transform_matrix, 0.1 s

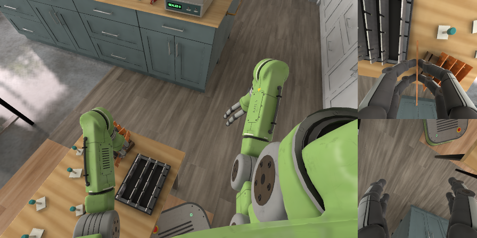R 384 -414 973, 0 0 -100, 19 98 0, 126, tips 18 -74 147, 18 74 147, -18 74 147, -18 -74 147. L 451 128 879, 1 0 -100, 52 85 1, 0, tips 19 5 146, 18 -7 146, -18 -6 146, -18 6 145. Base. Camera 99 -23 1592, 51 -17 -84, -32 -95 0
right matrix: -0.982 0.191 -0.001 0.384 0.191 0.982 0.004 -0.414 0.002 0.003 -1.000 0.973; gripper: 0.126; thumb: 0.018 -0.074 0.147; index: 0.018 0.074 0.147; middle: -0.018 0.074 0.147; ring: -0.018 -0.074 0.147
left matrix: -0.852 0.523 0.011 0.451 0.523 0.852 0.002 0.128 -0.008 0.007 -1.000 0.879; gripper: 0.000; thumb: 0.019 0.005 0.146; index: 0.018 -0.007 0.146; middle: -0.018 -0.006 0.146; ring: -0.018 0.006 0.145
base: 0.000 0.000 0.000

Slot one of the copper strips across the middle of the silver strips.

right matrix: -0.982 0.191 0.000 0.384 0.191 0.982 0.004 -0.414 0.001 0.004 -1.000 0.973
left matrix: -0.983 0.181 -0.002 0.413 0.181 0.983 -0.002 0.108 0.002 -0.002 -1.000 0.881; thumb: 0.019 -0.020 0.130; index: 0.018 0.029 0.121; middle: -0.018 0.028 0.121; ring: -0.018 -0.027 0.122
base: 0.000 0.000 -0.001
